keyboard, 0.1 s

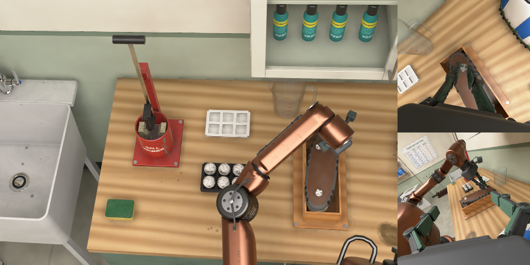R 533 1541 695, -93 30 23, 29 15 95, 138. L 289 1707 882, 9 93 36, 57 25 -78, 21. Camera 1872, -7 87 48, 100 9 0

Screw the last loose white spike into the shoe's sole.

L> f6 w2 k3 e1 x21
